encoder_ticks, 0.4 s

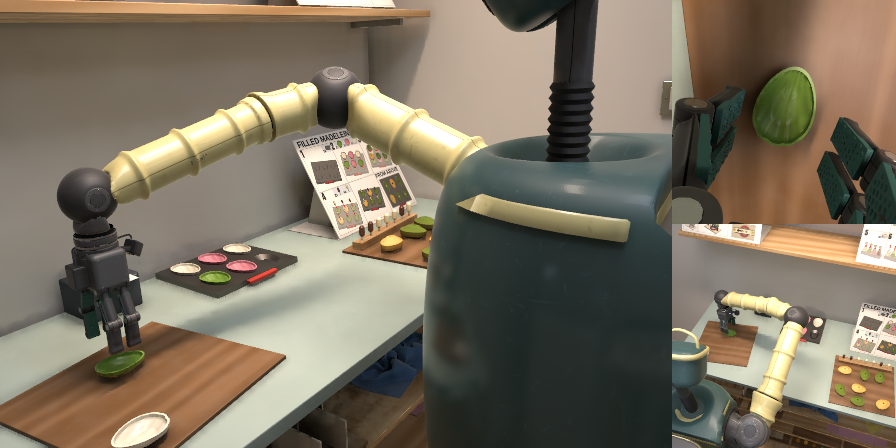R joints 113 11 71 92 112 76 -6, 705 160 81, 0 0 -100, -99 15 0, 70. Torso joints 530. Base. Camera -108 654 514, 56 -78 -29, -82 -57 -5
3329,2171,2859,3100,3323,2911,1981,70,530,0,0,2048

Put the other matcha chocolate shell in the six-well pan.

3317,2168,2850,3103,3312,2897,1986,70,530,0,0,2048
